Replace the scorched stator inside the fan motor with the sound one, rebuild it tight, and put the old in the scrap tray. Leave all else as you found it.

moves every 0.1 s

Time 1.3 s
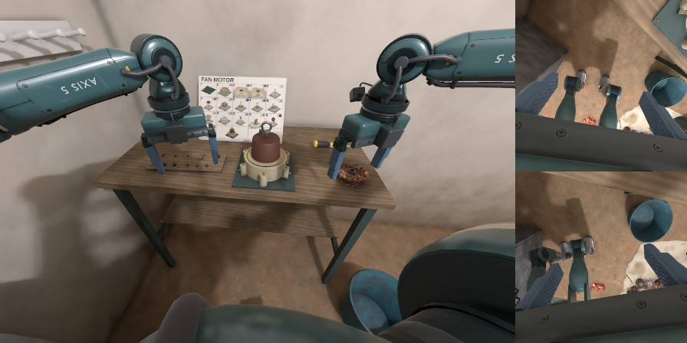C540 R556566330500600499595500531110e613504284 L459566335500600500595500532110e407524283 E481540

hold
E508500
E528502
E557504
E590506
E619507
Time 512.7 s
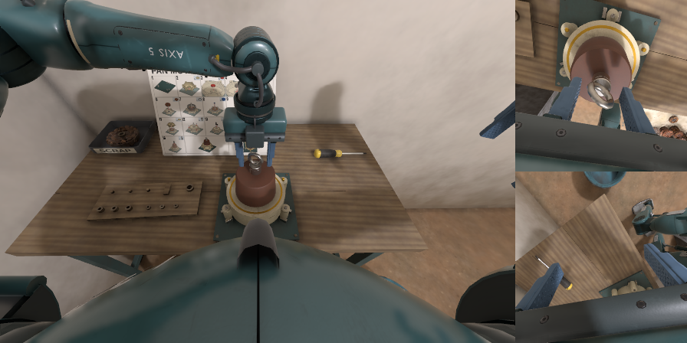C550 R597552302500600500466500406110e634531244 L498578323500600500600500501053e425512309 E500550

L500500500500441500500
L500500500500441499500
L500500500500441500500e503487496
L500500500499440500500
L501499500500440500500
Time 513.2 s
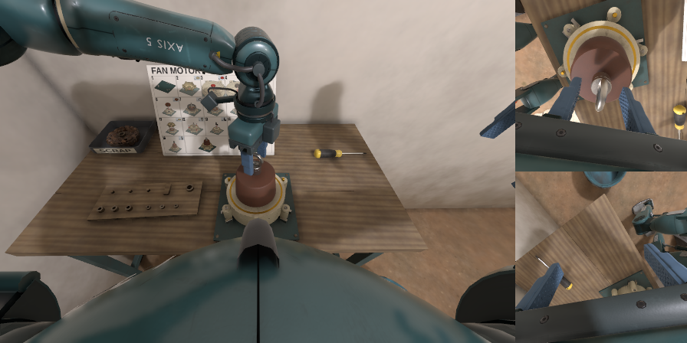C550 R597552302500600500466500406110e634531244 L498578323500600500537500593053e427506307 E500550

L500500500500441500500e504485494
L499500500500441500500
L500500500500441500500
L500500500500441500500e507484492
L500500500500441500500
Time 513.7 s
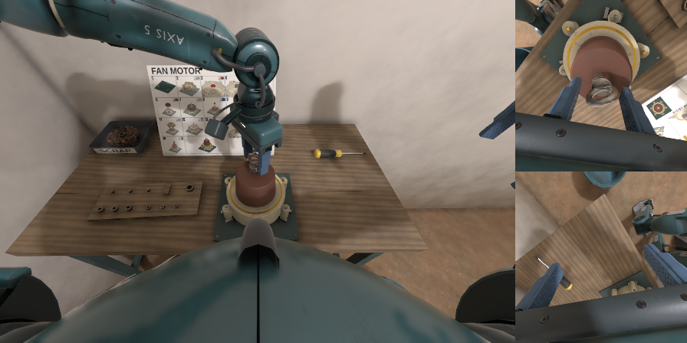C550 R597552302500600500466500406110e634531244 L498578323500600500436500577053e430498303 E500550

L500500500500440500500
L500500500500440500500
L500500500500441500500e512482490
L500500499500441500500
L500500500500441500500
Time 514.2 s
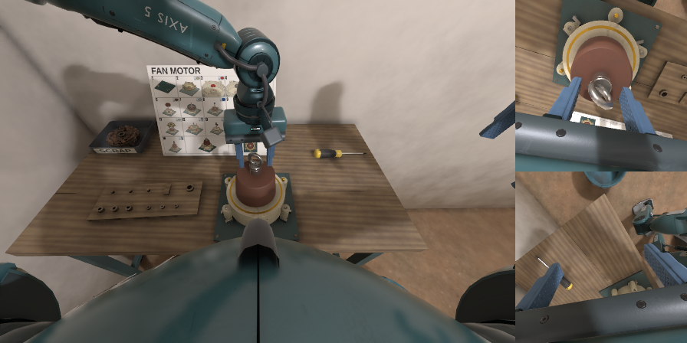C550 R597552302500600500466500406110e634531244 L498578323500600500400500491053e435490298 E500550

L500500500500445500460
L500500500500464500460
L500500500499486500460
L499500500499498500460
L500500500500500500466
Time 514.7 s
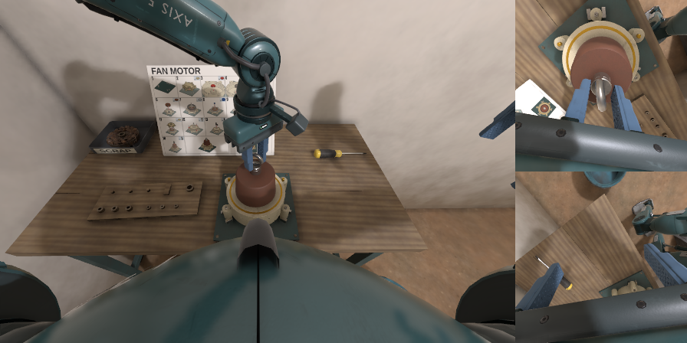C550 R597552302500600500466500406110e634531244 L498578323500600500425500433029e439486296 E500550

L500500500
hold
hold
L500500500500505500500
L500500500500524500500
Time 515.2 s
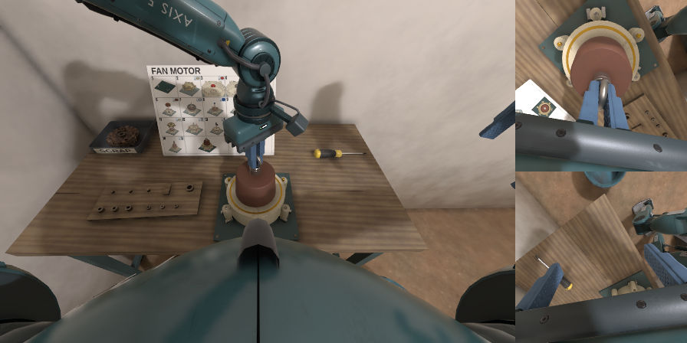C550 R597552302500600500466500406110e634531244 L498578323500600500424500435009e439486296 E500550

L500500500500545500500
L500500500500557500500
L500500500500559500500e488516510
L500500500500559500500
L500500500500560500500
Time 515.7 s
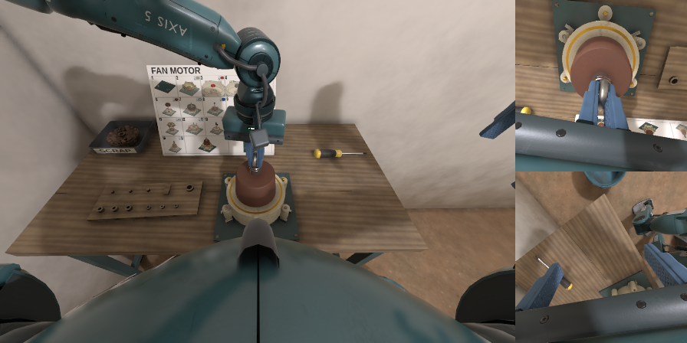C550 R597552302500600500466500406110e634531244 L498578323500600500403500524009e433494301 E500550

L500500500500560500500
L500500500500559500500e492514507
L500500500500559500500
L500500500500560500500
L500500500500560499500e493513505
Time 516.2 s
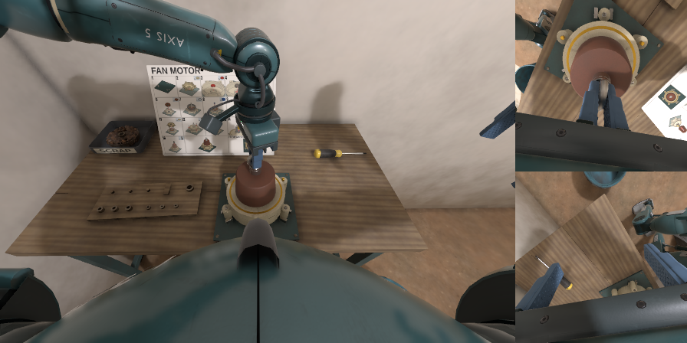C550 R597552302500600500466500406110e634531244 L498578323500600500475500597009e428502305 E500550

L500500500500559499500
L500500500500559500500
L500500500500559500500
L500500500500560500500
L500500500500560500500e497510503
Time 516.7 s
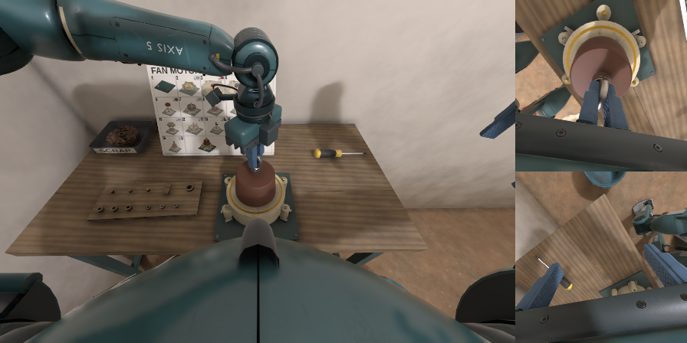C550 R597552302500600500466500406110e634531244 L498578323500600500573500569009e426509308 E500550

L500500500500559500500
L500500500500559500500
L500500500500560500500
L500500500500560500500e500509503
L500499500500559500500
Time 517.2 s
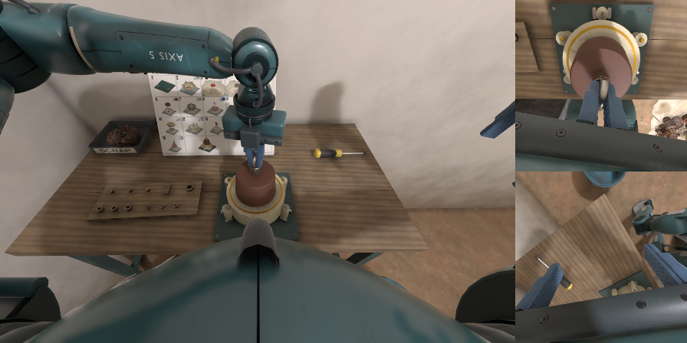C550 R597551302500600500466500406110e634531244 L498578323500600500598500479009e425515309 E500550

L500499500500555500540
L500499500500536500540
L500500500500515500539
hold
hold
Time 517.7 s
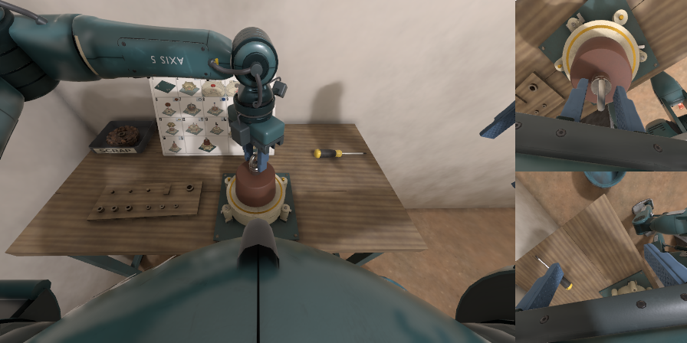C550 R597552302500600500466500406110e634531244 L498578323500600500566500425036e424518310 E500550

hold
hold
hold
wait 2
L500500500500476500500e501492498
L500500500500452500500
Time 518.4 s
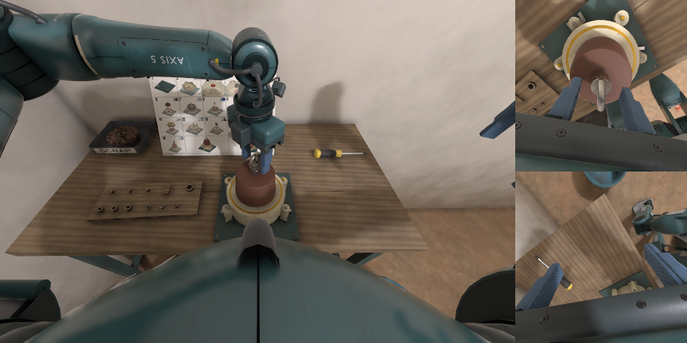C550 R597552302500600500466500406110e634531244 L498578323500600500575500433052e425516310 E500550

L500500500500441500500
L500500500499441500500
L500500500499441500500e502489497
L500500500500440500500
L500500500500440500500
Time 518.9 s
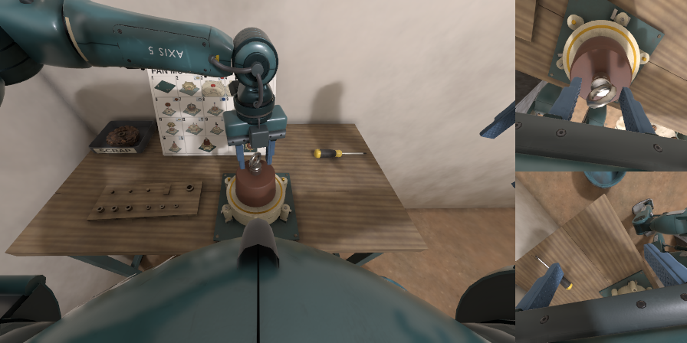C550 R597551302500600500466500406110e634531244 L498578323500600499597500523052e425511308 E500550

L500500499500441500500
L500500500500441500500e504488496
L500500500500441500500
L500500500500440500500e505486495
L500500500500440500500
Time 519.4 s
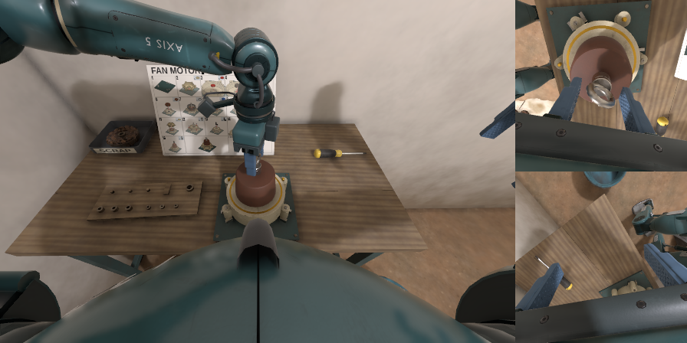C550 R597552302500600500466500406110e634531244 L498578323500600500516500599052e427505306 E500550

L500500500500441500500
L500500500500441500500e506484493
L500500500500441500500
L500499500500441500500
L500500500500441500500e509484492
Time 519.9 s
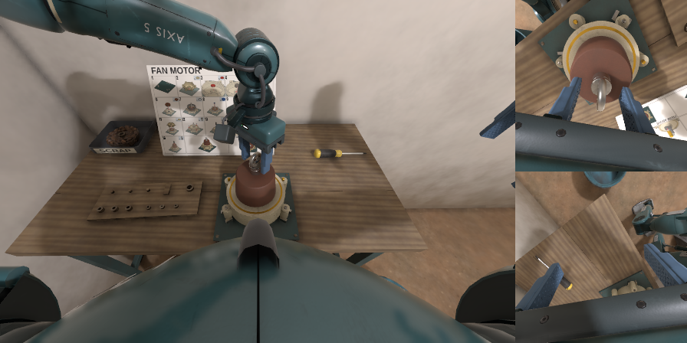C550 R597552302500600500466500406110e634531244 L498578323500600500421500562052e430497303 E500550

L500500500500440500500
L500500500500440500500
L500500500500441500500
L500500500500441500500e514482488
L500500500500445500460
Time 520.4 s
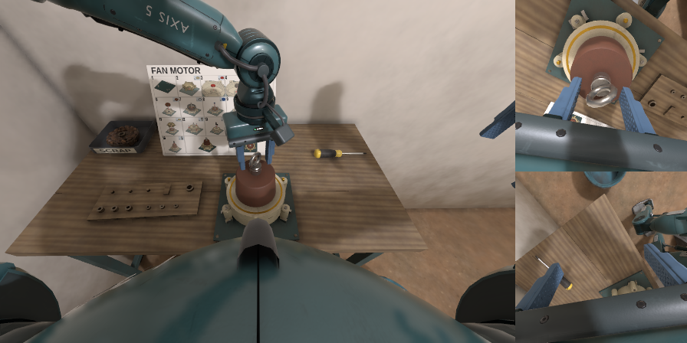C550 R597552302500600500466500406110e634531244 L498578323500600500404500471052e436489298 E500550

L500500500500464500460
L500500500500486500460
L500500500500498500460
L500500500500504500500
L500500500500524500500
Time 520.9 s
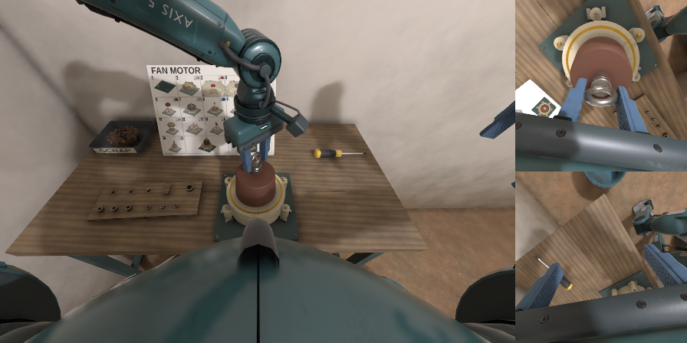C550 R597552302500600500466500406110e634531244 L498578323500600500424500435039e439486296 E500550

L500500500500546500500
L500500500500557500500
L500500500500559500500
L500500500500560500500e489516509
L500500500500560500500
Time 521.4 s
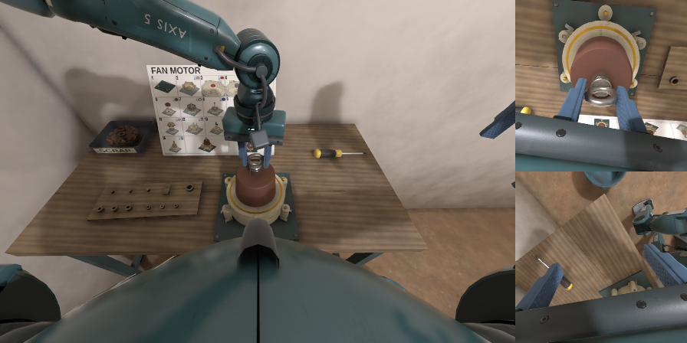C550 R597551302500600500466500406110e634531244 L498578323500600500403500524039e432494301 E500550

L500500500500559500500
L500500500500559500500
L500500500500559500500e493514507
L500500500500560500500
L500500500500560500500
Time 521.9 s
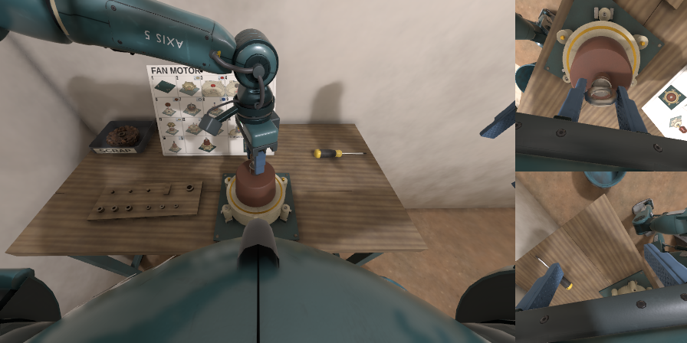C550 R597552302500600500466500406110e634531244 L498578323500600500474500597039e428503305 E500550

L500499500500559500500e496513505
L500499500500559500500
L501499500500559500500
L501499500500560500500e497511504
L500499500500560499500
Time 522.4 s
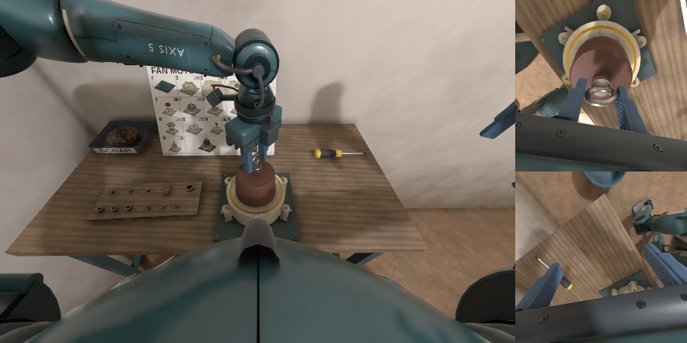C550 R597552302500600500466500406110e634531244 L498579323500600500573501569039e426510308 E500550

L500499500500560499500
L500499500500559500500e497508502
L501499500500559500500
L501499500500560500500
L500499500500560499500
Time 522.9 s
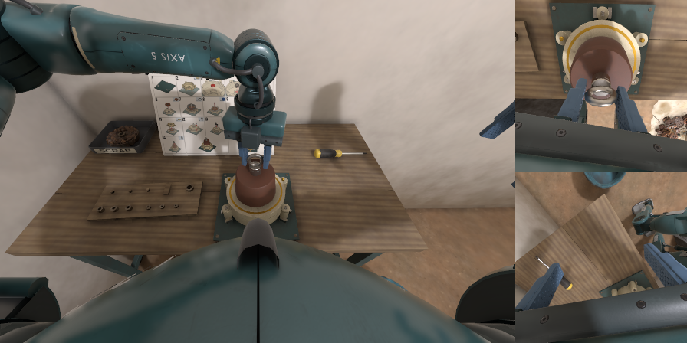C550 R597552302500600500466500406110e634531244 L498579323499600499595500469039e425515310 E500550

L500499500500555499513e497506501
L500499499500535499500
L501499499500514500500
L500501500500503500500
hold
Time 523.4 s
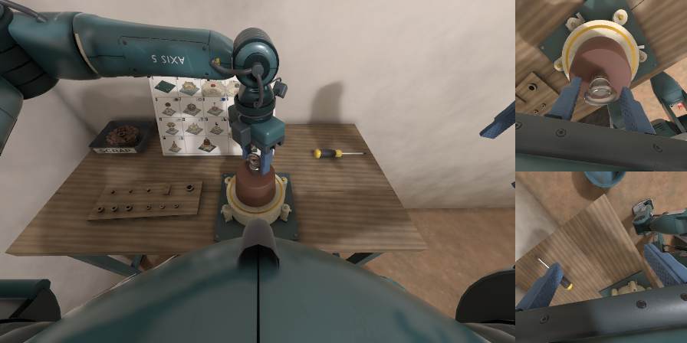C550 R597552302500600500466500406110e634531244 L498578323500600500566500425052e425517310 E500550

hold
hold
L500500500500476500500
L500500500500452500500
L500500500500441500500
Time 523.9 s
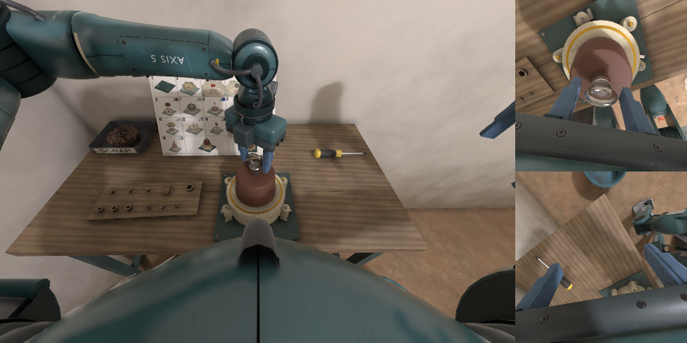C550 R597552302500600500466500406110e634531244 L498578323500600500587500450052e425516310 E500550

L500500499500441500500e502489497
L500500499500441500500
L500499500500441500500
L500500500499440500500e502489497
L500500500500440500500
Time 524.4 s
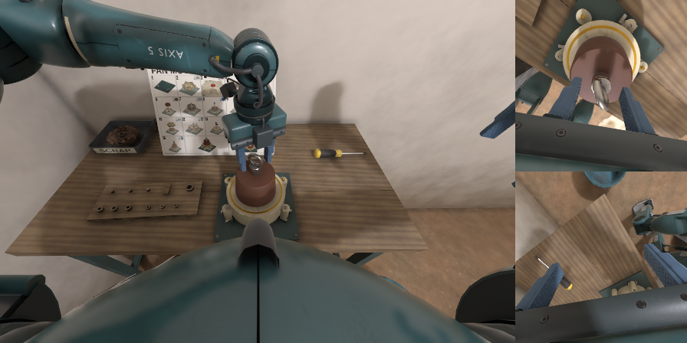C550 R597551302500600500466500406110e634531244 L498578323500600500585500552052e426511308 E500550

L500500500500441500500
L500500500500441500500e503487495
L500500500500440500500
L500500500500440500500
L500500500500441500500
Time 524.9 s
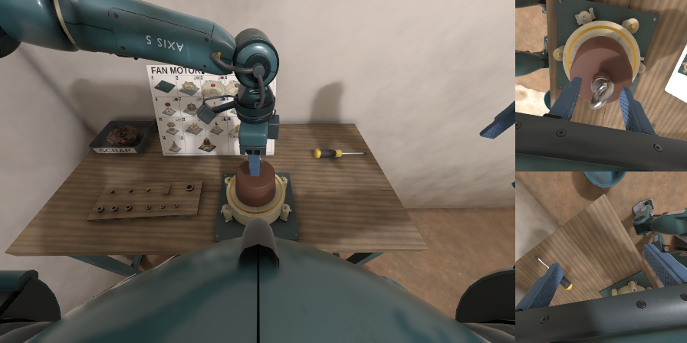C550 R597551302500600500466500406110e634531244 L498578323500600500495500600052e427504306 E500550

L500500500500441500500e506485494
L500500500500441500500
L500500500500441500500
L500500500500441500500e509483492
L500500500500440500500
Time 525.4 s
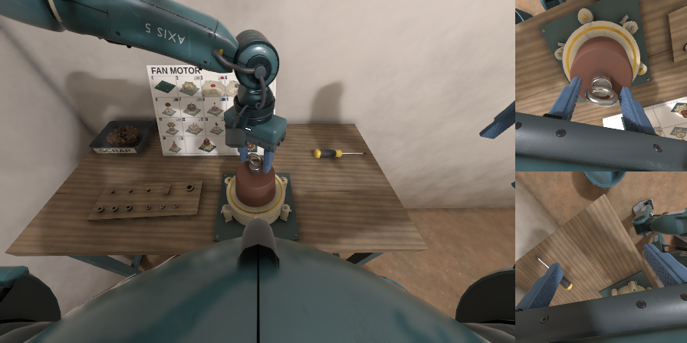C550 R597552302500600500466500406110e634531244 L498579323500600500410500544052e431497302 E500550

L500499500500440500500
L500500500500441500500
L500500500500441500500e514483488
L500500500500445500460
L500500500500464500460
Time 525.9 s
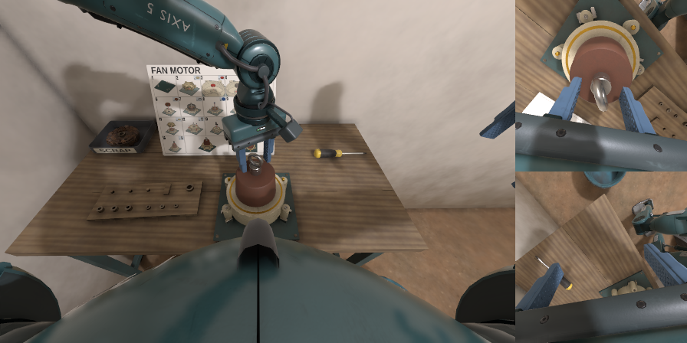C550 R597552302500600500466500406110e634531244 L498578323500600500413500451052e437488297 E500550

L500500500500486500460
L500500500500498500460
L500500500500501500467
hold
L500500500
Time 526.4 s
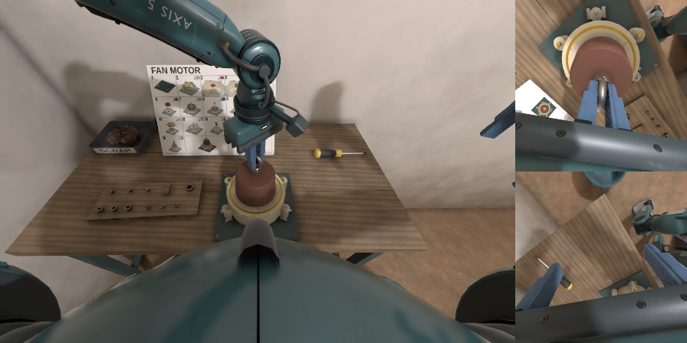C550 R597551302500600500466500406110e634531244 L498578323500600500425500434011e438487296 E500550

hold
L500500500500504500500
L500500500500523500500
L500500500500545500500
L500500500500557500500
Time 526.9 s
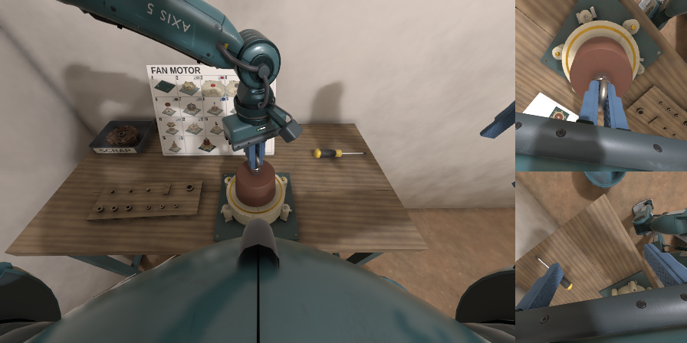C550 R597551302500600500466500406110e634531244 L498578323500600500408500461009e436489298 E500550

L500500500500559500500
L500500500500559500500e489515509
L500500500500560500500
L500500500500560500500
L500500500500559500500
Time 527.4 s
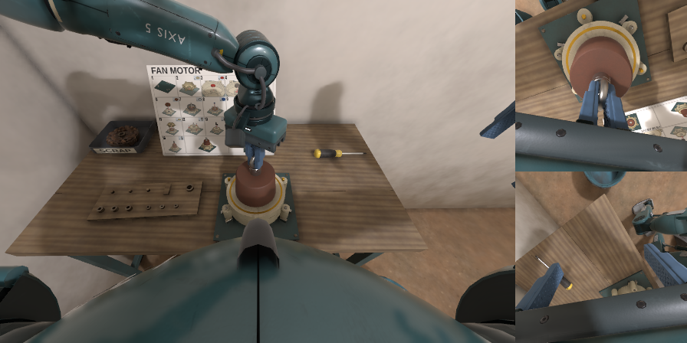C550 R597552302500600500466500406110e634531244 L498579323500600500422500562009e430499303 E500550

L500499500500559500500e493514506
L500499500500560500500
L500499500500560500500
L500499500500559500500e495512505
L500499500500559500500
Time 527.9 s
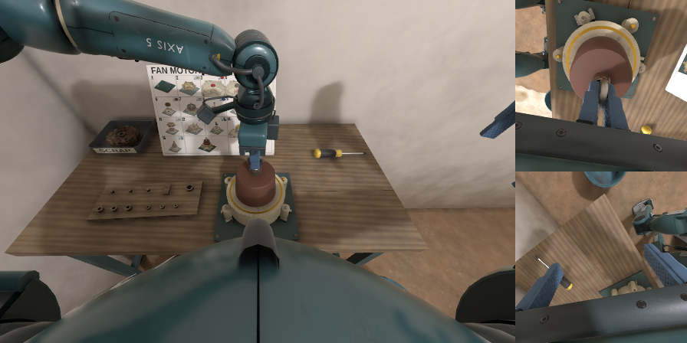C550 R597551302500600500466500406110e634531244 L498579323500600500507500600009e427506307 E500550

L500499500500559500500
L500499500500560500500e497511503
L500499500500560500500
L500499500500559500500
L500499500500559500500e498509503
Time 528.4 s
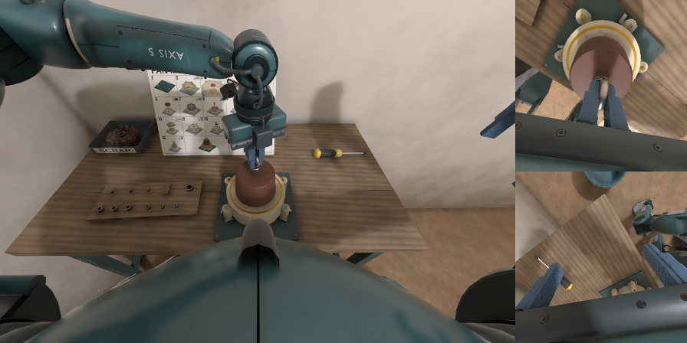C550 R597551302500600500466500406110e634531244 L498579323500600500591500542009e425512309 E500550

L500499500500560500500
L500499500500560500500
L500499500500559500500
L500499500500555500540e499505501
L500499500500536500540
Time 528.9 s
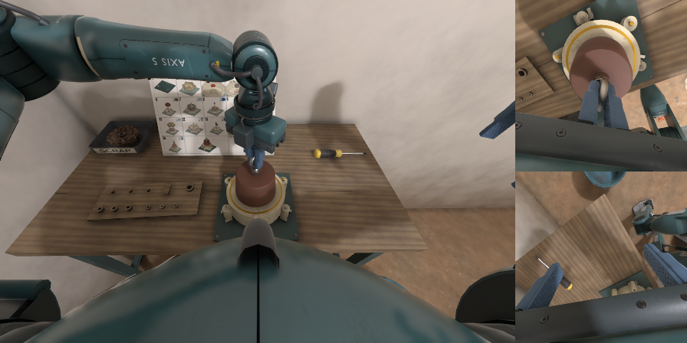C550 R597552302500600500466500406110e634531244 L498579323500600500581500442009e425517310 E500550

L500500499500515500539
hold
hold
L500500500
hold
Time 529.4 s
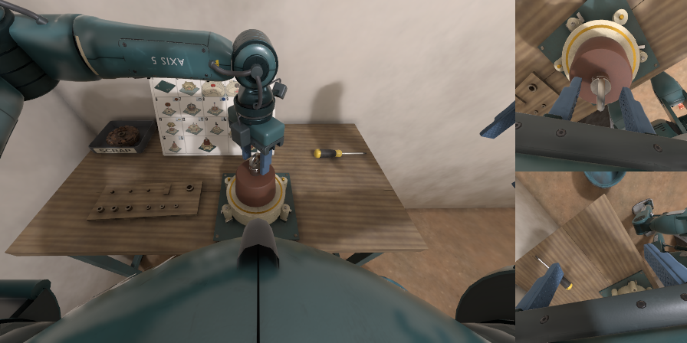C550 R597551302500600500466500406110e634531244 L498579323500600500566500425052e424517310 E500550

hold
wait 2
L500500500500478500500
L500500500500456500500
L500500500500446500500
L500500500500446500500e502491498
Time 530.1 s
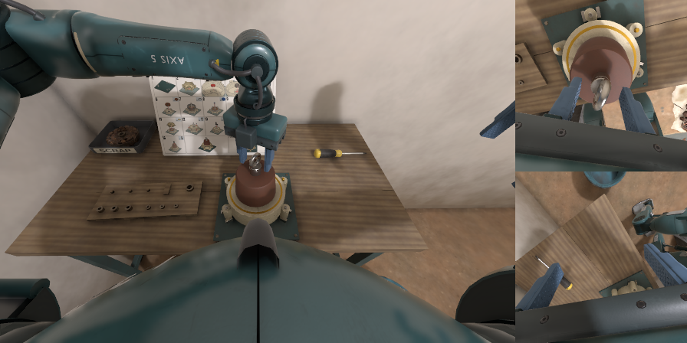C550 R597551302500600500466500406110e634531244 L498579323500600500590500457052e425516310 E500550

L500500500500446500500
L500500500500445500500
L500500500500445499500e503490497
L500500500500446500500
L500500500500446500500
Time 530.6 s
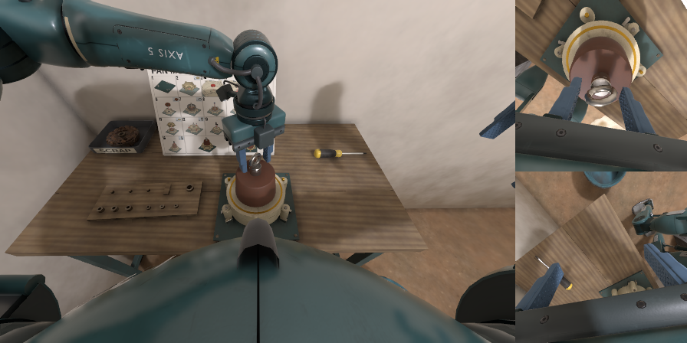C550 R597552302500600500466500406110e634531244 L498579323500600500586500551052e426511308 E500550

L500500500499446500500e503488496
L500500500500446500500
L500500500500445500500
L500500500500445500500
L500500500500446500500
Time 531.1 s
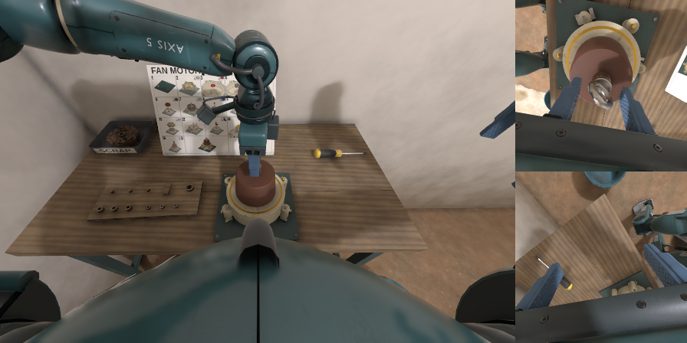C550 R597551302500600500466500406110e634531244 L498579323500600500505500600052e427505306 E500550

L500500500500446500500e505486494
L500500500500449500460
L500500500500467500460
L500500500500487500460
L500500500500498500460
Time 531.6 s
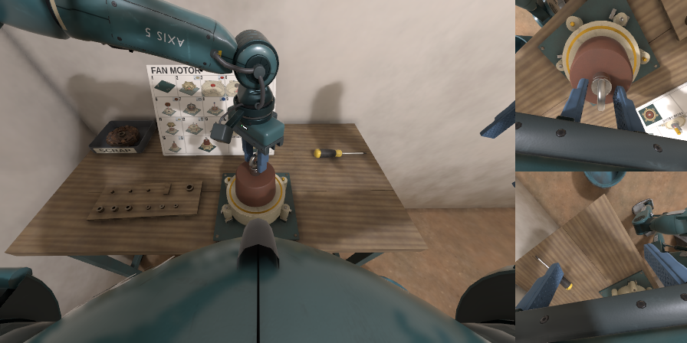C550 R597551302500600500466500406110e634531244 L498579323500600500434500575035e429500304 E500550

hold
hold
hold
hold
L500500500500504500500
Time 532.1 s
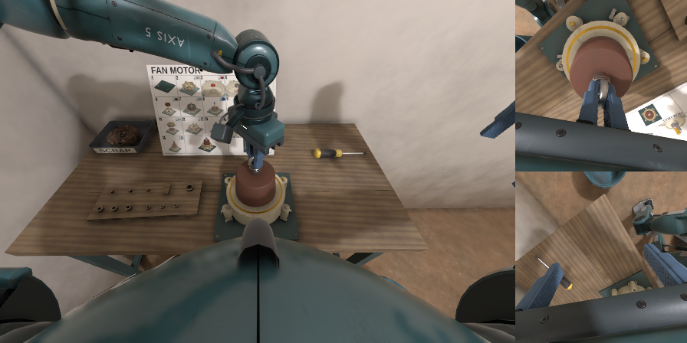C550 R597551302500600500466500406110e634531244 L498579323500600500434500575009e429500304 E500550

L500500500500522500500
L500500500500542500500
L500500500500553500500e495512505
L500500500500555500500
L500500500500555500500
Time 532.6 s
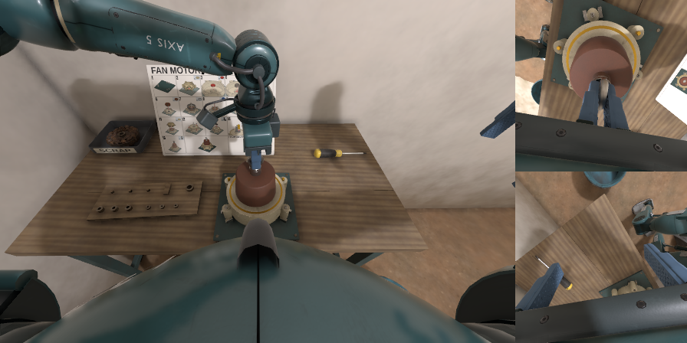C550 R597551302500600500466500406110e634531244 L498579323500600500487500599009e427505306 E500550

L500501500500554500500
L500505500500550500500e497511504
L500510500500546500500e498511504
L500515500500544500500e499513505
R500501501 L500519500500541500500e499516505
